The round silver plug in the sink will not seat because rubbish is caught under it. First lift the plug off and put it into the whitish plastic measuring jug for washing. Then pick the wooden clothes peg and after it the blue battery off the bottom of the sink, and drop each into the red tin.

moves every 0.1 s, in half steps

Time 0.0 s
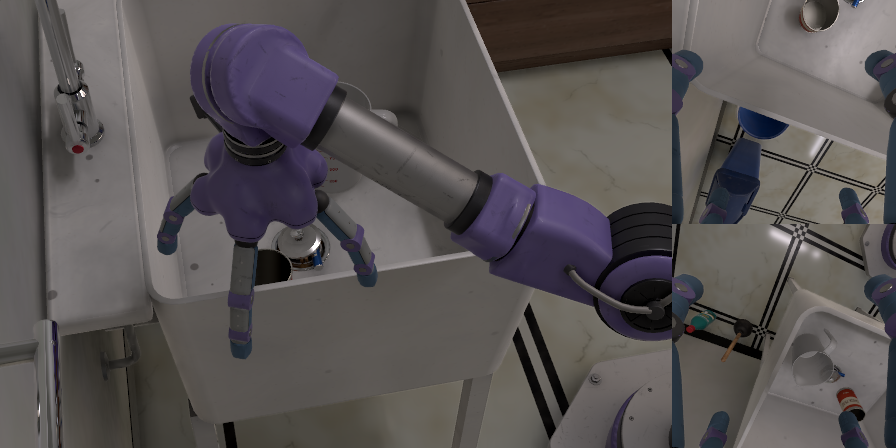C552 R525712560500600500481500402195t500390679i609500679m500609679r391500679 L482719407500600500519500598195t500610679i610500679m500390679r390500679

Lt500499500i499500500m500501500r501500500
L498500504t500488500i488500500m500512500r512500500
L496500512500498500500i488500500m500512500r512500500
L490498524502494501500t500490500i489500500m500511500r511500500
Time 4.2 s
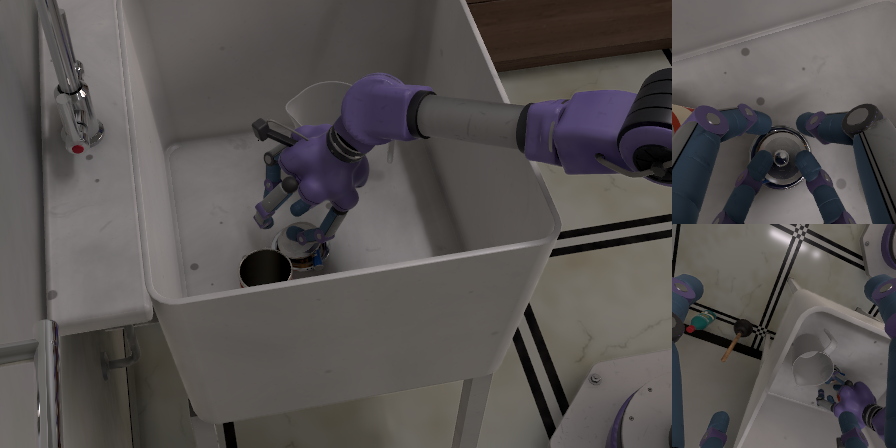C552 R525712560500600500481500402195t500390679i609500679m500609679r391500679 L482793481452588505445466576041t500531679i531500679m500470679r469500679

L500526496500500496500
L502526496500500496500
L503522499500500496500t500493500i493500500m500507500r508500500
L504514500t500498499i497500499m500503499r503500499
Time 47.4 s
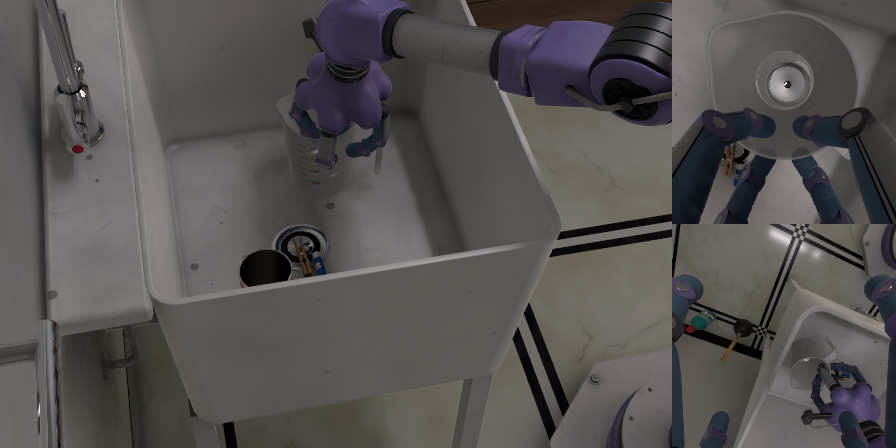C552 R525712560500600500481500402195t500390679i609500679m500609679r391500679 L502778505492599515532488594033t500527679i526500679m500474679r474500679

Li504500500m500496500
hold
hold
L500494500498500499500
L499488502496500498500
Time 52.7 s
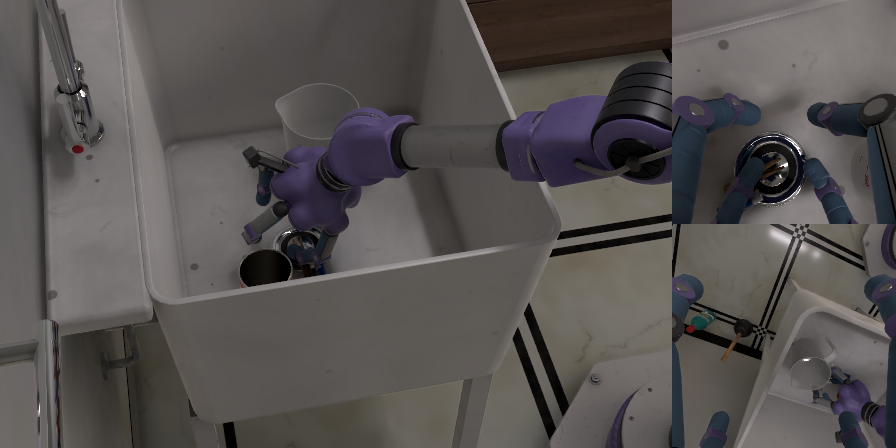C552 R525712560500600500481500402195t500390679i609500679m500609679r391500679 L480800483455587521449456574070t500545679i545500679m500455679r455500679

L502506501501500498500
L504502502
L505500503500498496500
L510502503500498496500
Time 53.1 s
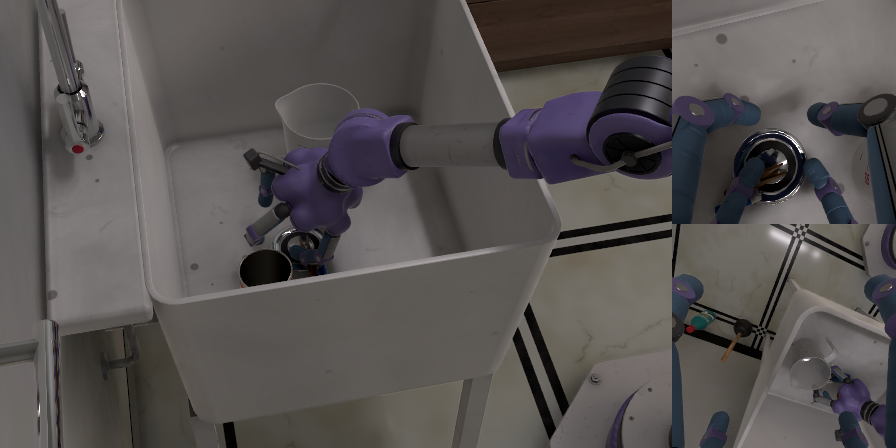C552 R525712560500600500481500402195t500390679i609500679m500609679r391500679 L481800483457588521447457573070t500545679i545500679m500455679r455500679

L509500505500498496500
L512502504501496494500
L512500504501496494500
L512500504501496494500
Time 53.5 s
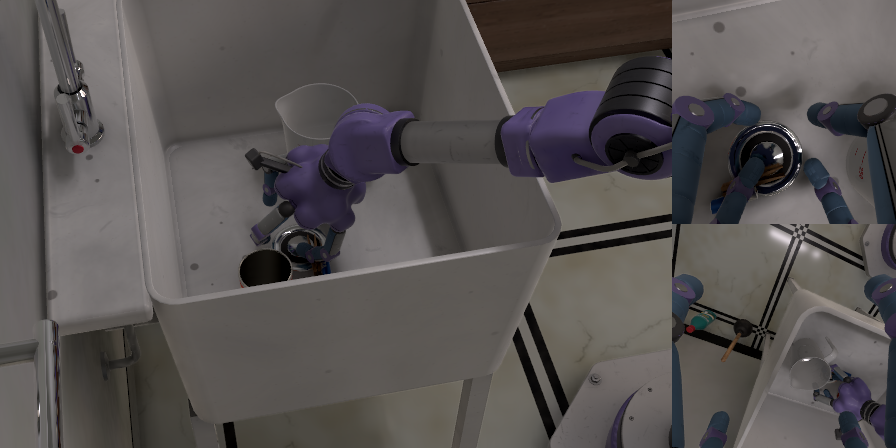C552 R525712560500600500481500402195t500390679i609500679m500609679r391500679 L484801484460589520444459571070t500545679i545500679m500455679r455500679

L513502505501496494500
L512500504501496494500
L512500504501496494500
L513500505501496494500
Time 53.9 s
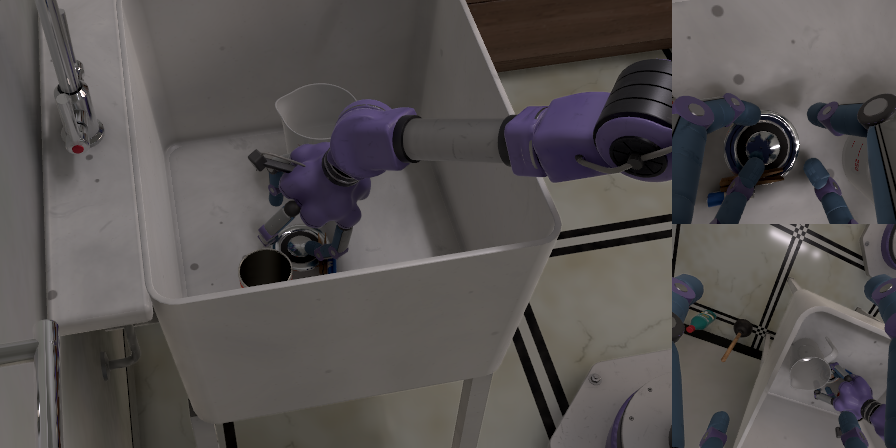C552 R525712560500600500481500402195t500390679i609500679m500609679r391500679 L486801484463591520440461569070t500545679i545500679m500455679r455500679

L512502506499496493500
L513502505499496493500
L512500504501496494500
L513502505501496494500
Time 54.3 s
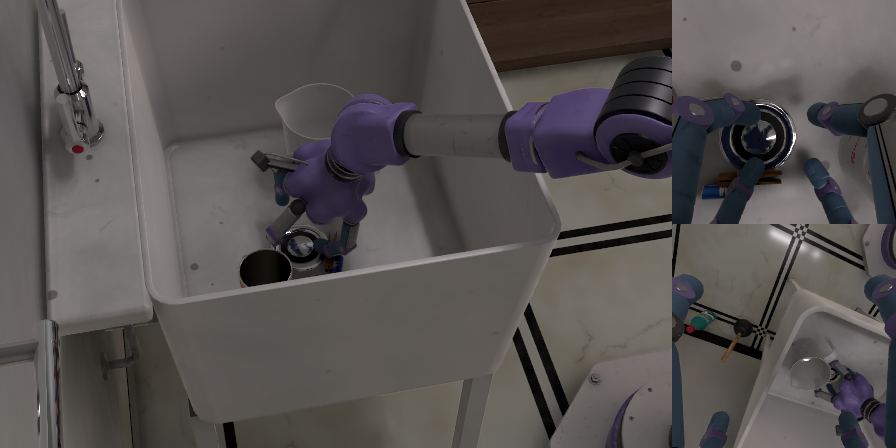C552 R525712560500600500481500402195t500390679i609500679m500609679r391500679 L489801485467592519436463567070t500545679i545500679m500456679r455500679

L512502506501496494500
L513502505499496493500
L513500502499496493500
L512500504501496494500
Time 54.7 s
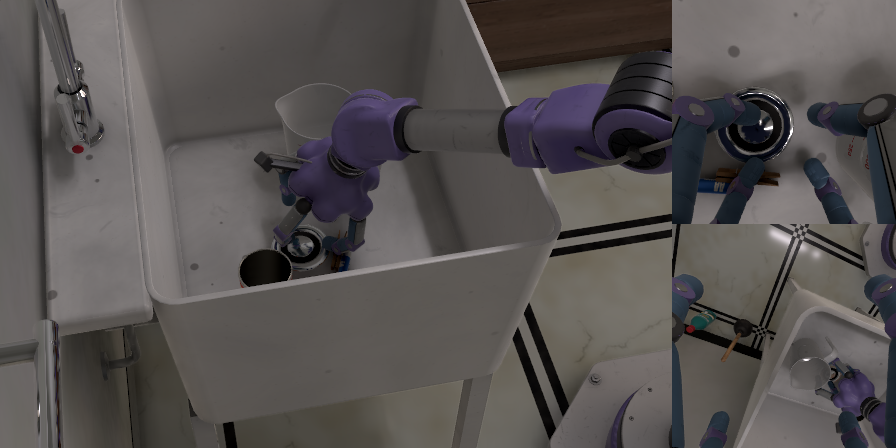C552 R525712560500600500481500402195t500390679i609500679m500609679r391500679 L492801486471594518432467566070t500545679i545500679m500456679r455500679

L512502504501496494500
L513502505501496494500
L512500504501496494500
L512502504499496493500
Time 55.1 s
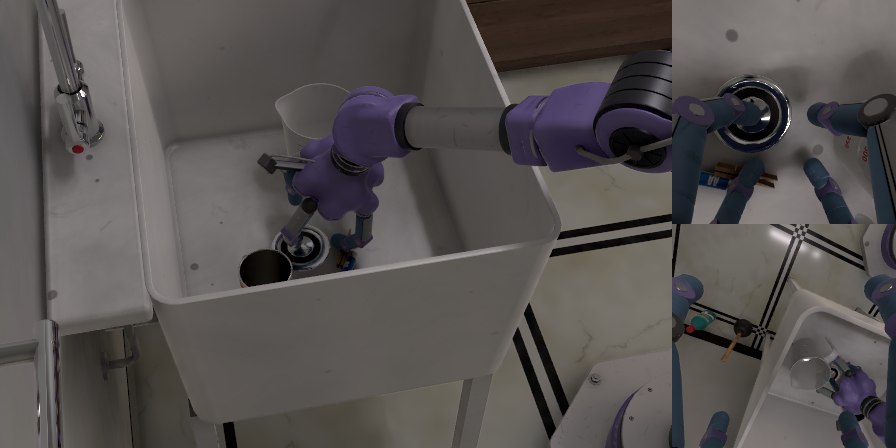C552 R525712560500600500481500402195t500390679i609500679m500609679r391500679 L495802487475595518429469563070t500545679i545500679m500456679r455500679

L508502502498496495500
L507500504500496496500
L508500502
L505500503501498498500
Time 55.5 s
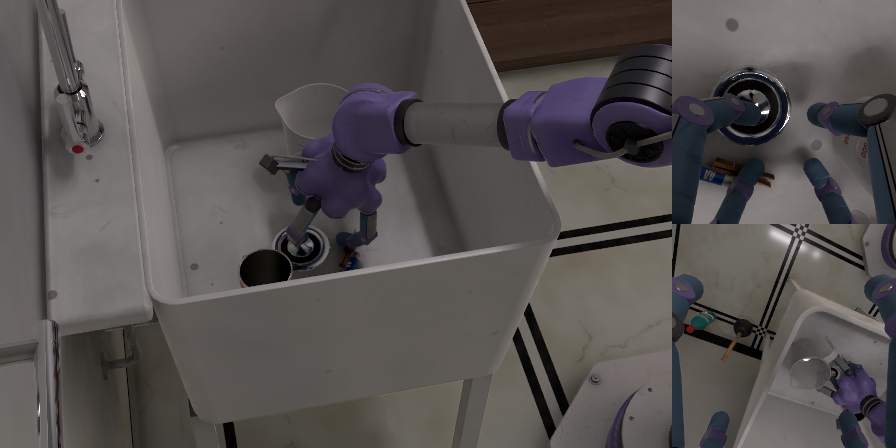C552 R525712560500600500481500402195t500390679i609500679m500609679r391500679 L496802488477596517427471562070t500545679i545500679m500456679r455500679

L504496502
L502488501
L501480498
L498476499
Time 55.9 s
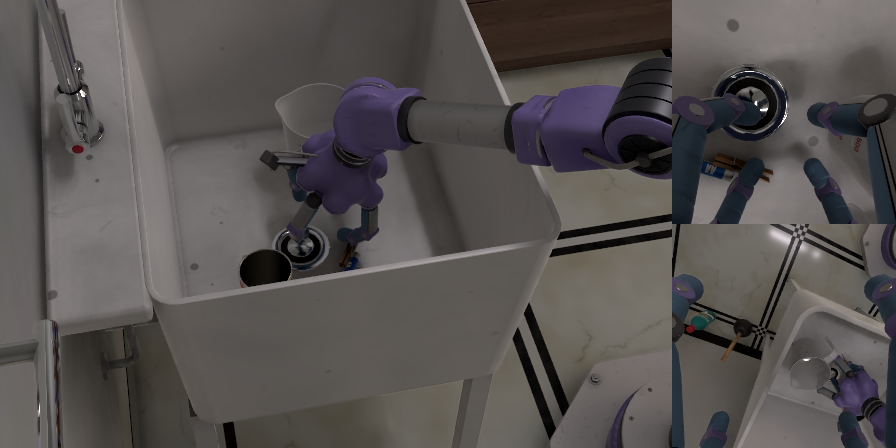C552 R525712560500600500481500402195t500390679i609500679m500609679r391500679 L497799488477596517426472561070t500545679i545500679m500456679r455500679

L500478500
L500482500
L500490500
hold
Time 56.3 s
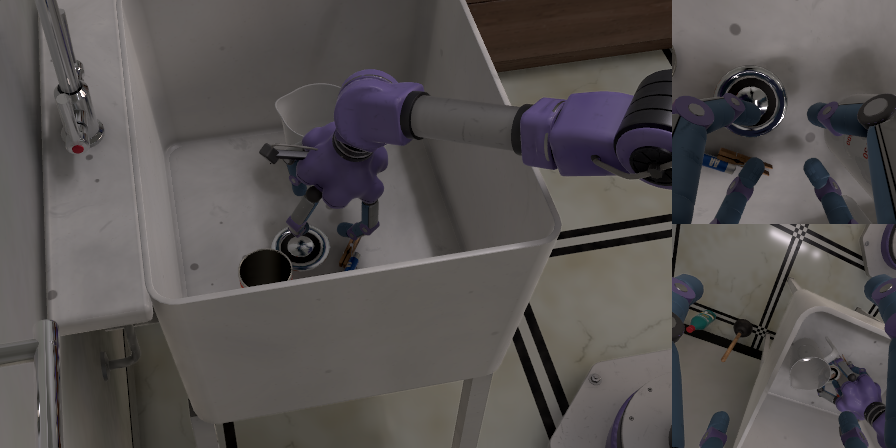C552 R525712560500600500481500402195t500390679i609500679m500609679r391500679 L497796488477596517426472561070t500545679i545500679m500456679r455500679

hold
L505500494497502496500t500506500i506500500m500494500r494500500
L514500487496506495500
L524500474491512495500t500513500i513500500m500487500r487500500
L535500466487514491500t500504500i505500500m500495500r495500500
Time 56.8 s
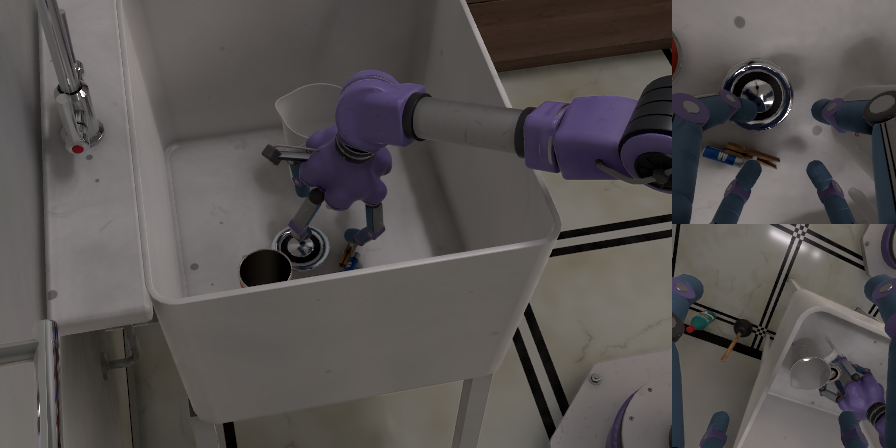C552 R525712560500600500481500402195t500390679i609500679m500609679r391500679 L499796485480597515429475565083t500552679i551500679m500449679r449500679

L539500464485516490500t500513500i514500500m500485500r486500500
L538500465486518488500t500504500i505500500m500494500r495500500
L537502467486520488500t500512500i513500500m500487500r487500500
L534500472487520486500t500508500
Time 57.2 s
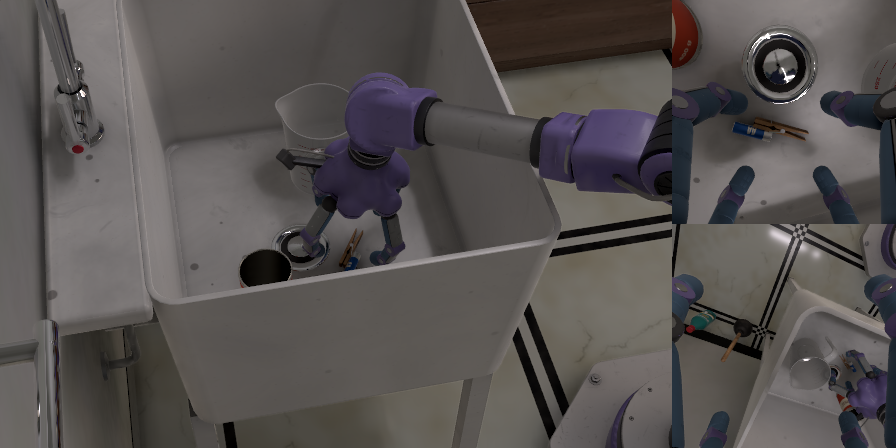C552 R525712560500600500481500402195t500390679i609500679m500609679r391500679 L508796477489599507436487576104t500562679i562500679m500438679r438500679

L531502478488520487500
L529504483489522486500
L526506489491522487500
L522504493492520485500
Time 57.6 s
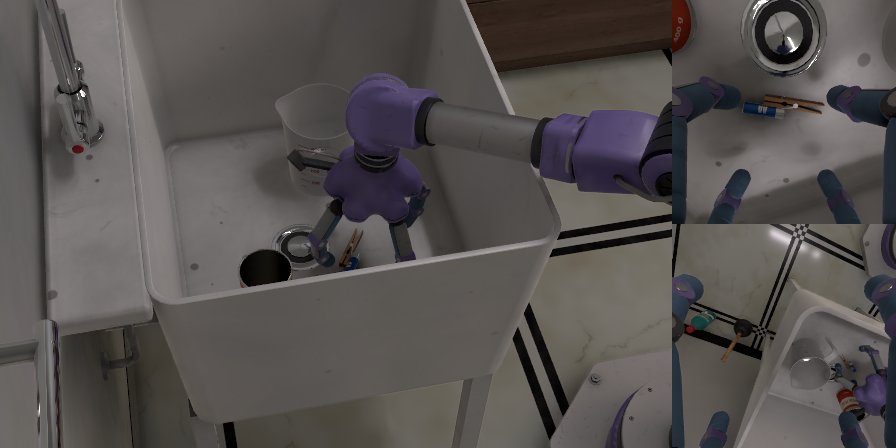C552 R525712560500600500481500402195t500390679i609500679m500609679r391500679 L514797473498600501448499586118t500569679i569500679m500431679r431500679

L521506499494520486500
L513504505496518487500
L512506504496514489500
L505502503499510493500
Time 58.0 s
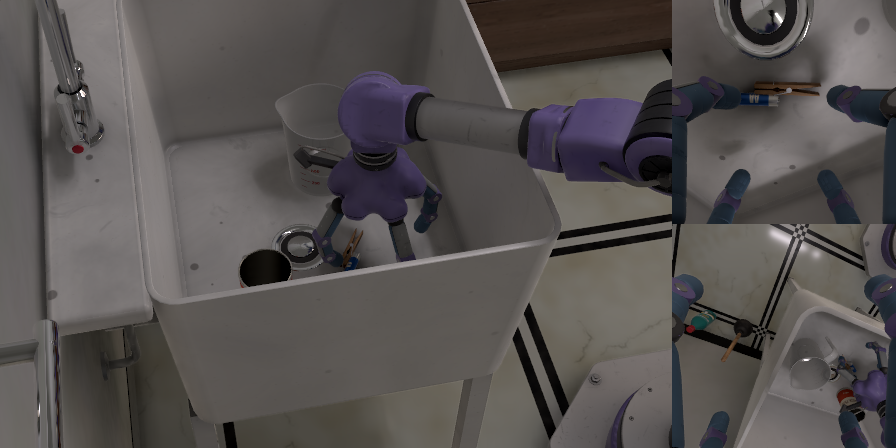C552 R525712560500600500481500402195t500390679i609500679m500609679r391500679 L518798473507600497460506591118t500569679i569500679m500431679r431500679

L504502502
hold
hold
hold
L500506500
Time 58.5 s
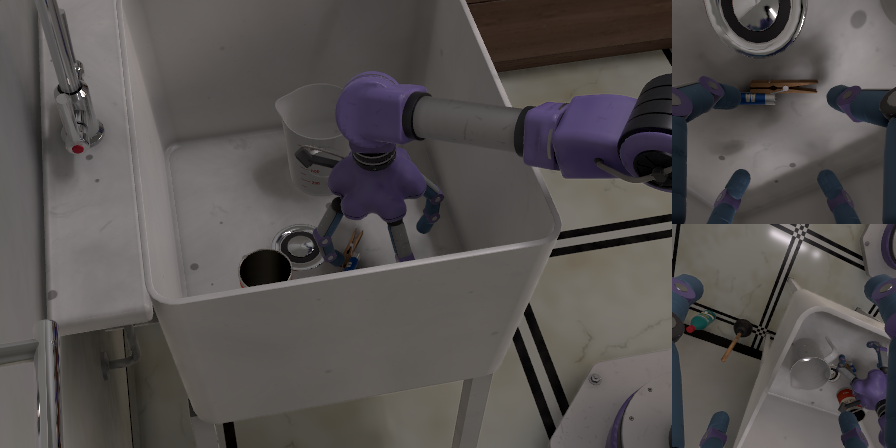C552 R525712560500600500481500402195t500390679i609500679m500609679r391500679 L518798474509600497462506592118t500569679i569500679m500431679r431500679

L501512498501500503500
L501518498
L503520499501500503500
L500520500501500503500
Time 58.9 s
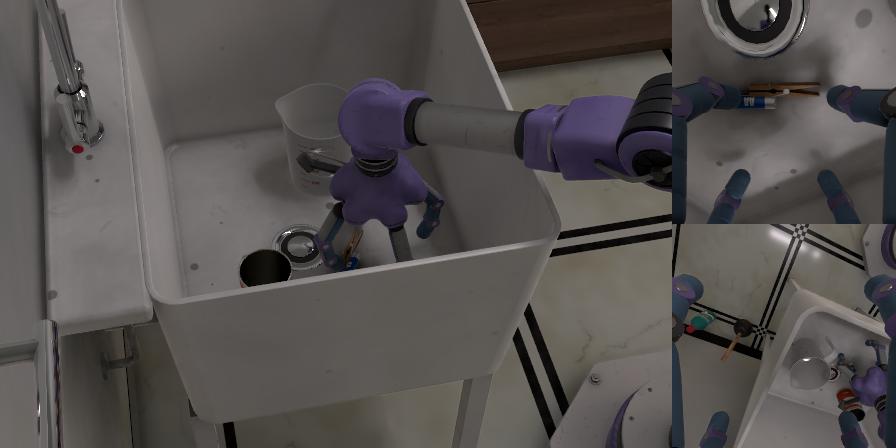C552 R525712560500600500481500402195t500390679i609500679m500609679r391500679 L518801473507600497462506592118t500569679i569500679m500431679r431500679

L500520500502500505500
L501518498
L501516498t500494500i494500500m500506500r506500500
L497508501t500499500i498500500m500502500r502500500
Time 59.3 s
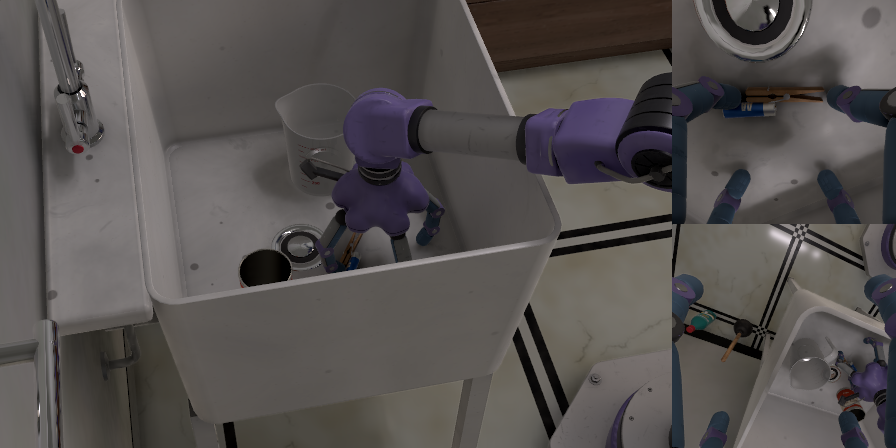C552 R525712560500600500481500402195t500390679i609500679m500609679r391500679 L519805473505600498462504592116t500568679i568500679m500432679r432500679

L495504502t500496499i495500499m500505499r505500499
L496502503t500496499i494500499m500505499r505500499
L495502502m500505499
L495500502t500497500m500504500r504500500
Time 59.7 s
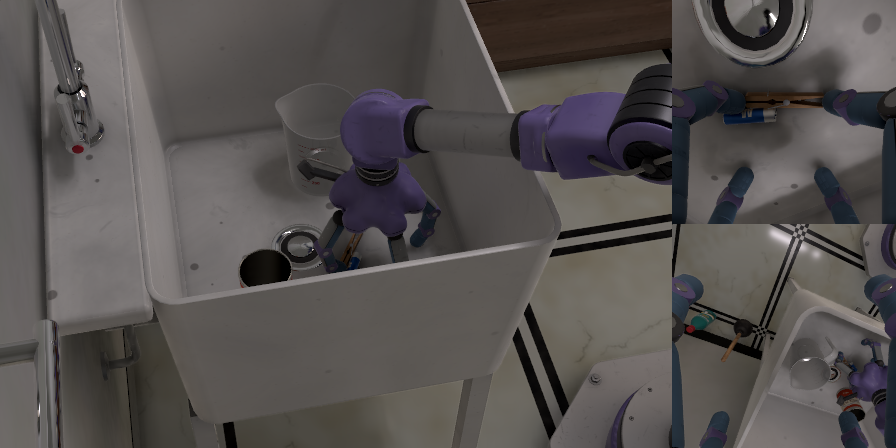C552 R525712560500600500481500402195t500390679i609500679m500609679r391500679 L517806474505600498462504592105t500563678i562499678m500438678r438500678

L497500501t500497500i496501500m500504500r504500500
Lt500497500
Lt500497500i496501500m500503500r503500500
Lt500496500i495501500m500503500r503500500
hold
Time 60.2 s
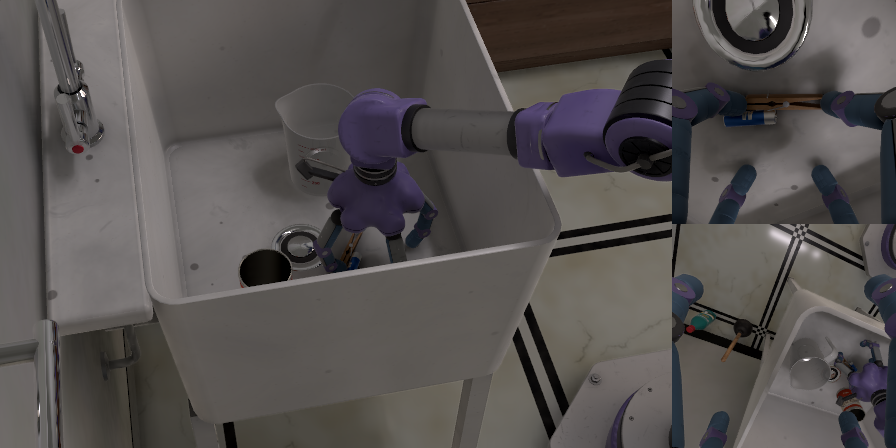C552 R525712560500600500481500402195t500390679i609500679m500609679r391500679 L517805474505600498462504592098t500561679i560498678m500443678r443500678

Lt500496500m500502500r502500500
hold
Lt500496500i495503500m500502500r502500500
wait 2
L500496500
L500490500
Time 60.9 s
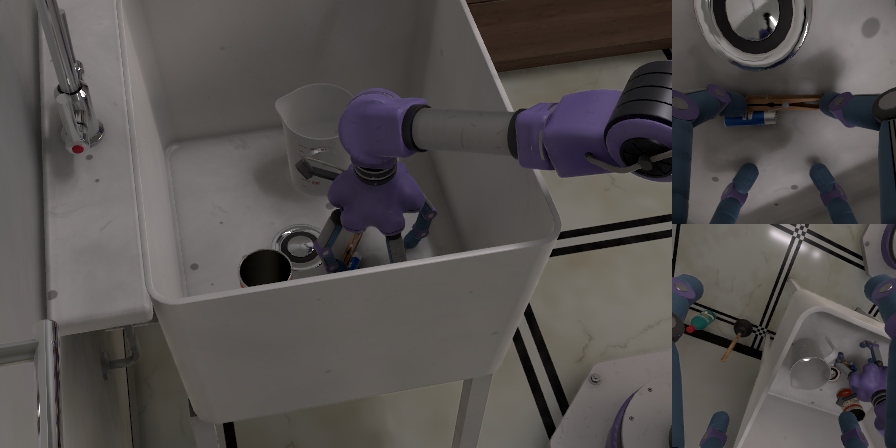C552 R525712560500600500481500402195t500390679i609500679m500609679r391500679 L517805474505600498462504592094t500560679i560498679m500446678r445500678

L500480500
L500474500
L499470502
L500472500
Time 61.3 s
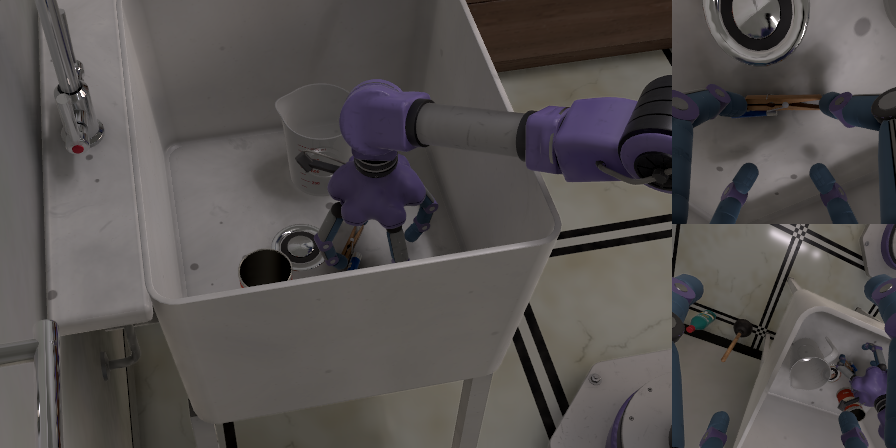C552 R525712560500600500481500402195t500390679i609500679m500609679r391500679 L517800474505600498462504592094t500560679i560498679m500446678r445500678

L500478500
L500484500
hold
L502498501500500500500
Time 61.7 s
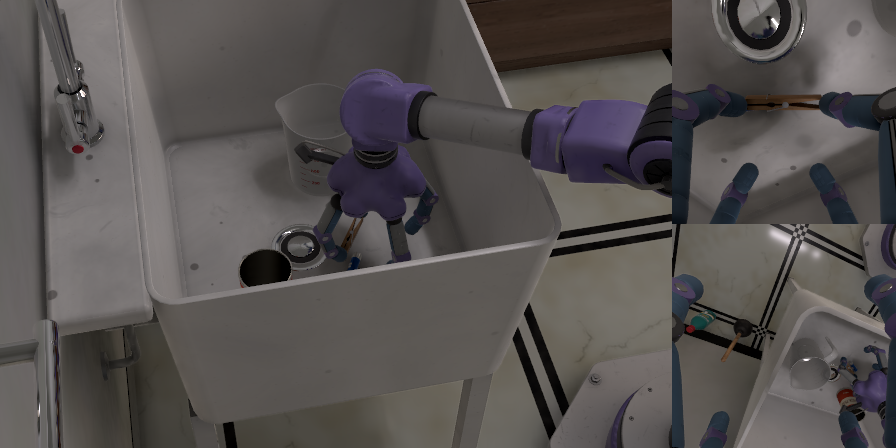C552 R525712560500600500481500402195t500390679i609500679m500609679r391500679 L517797474505600498462504592094t500560679i560498679m500446678r445500678

hold
hold
hold
L496494495499500502500
L491488491496500503500
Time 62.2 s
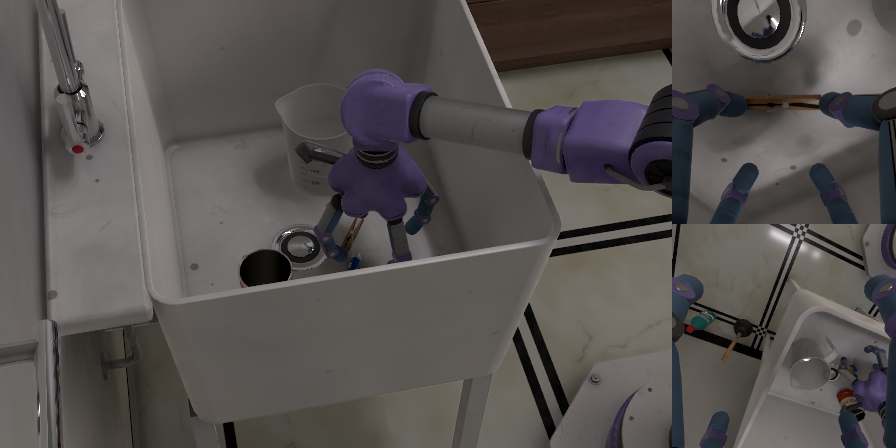C552 R525712560500600500481500402195t500390679i609500679m500609679r391500679 L517796474504600498462504592094t500560679i560498679m500446678r445500678

L486478484495500504500
L480470477493500505500
L473458469489500508500
L469452464487500512500
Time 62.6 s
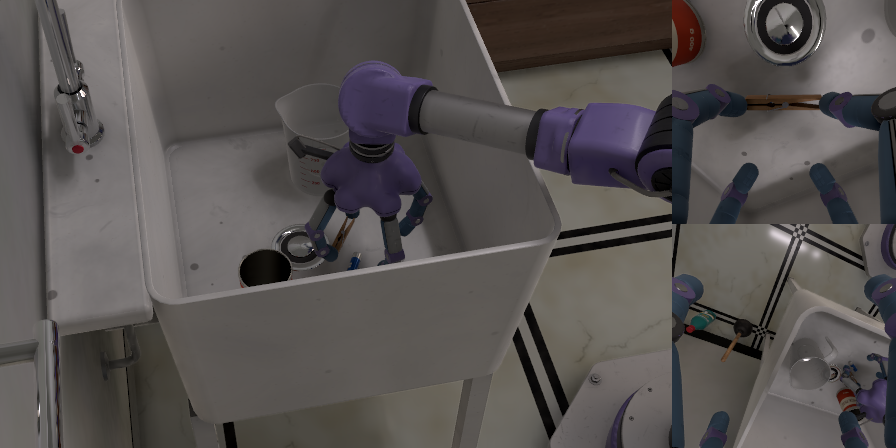C552 R525712560500600500481500402195t500390679i609500679m500609679r391500679 L513790469500600493461507592094t500560679i560498679m500446678r445500678

L461444458486500515500
L456440453483498516500
L454440450481498515500
L452442449478500516500
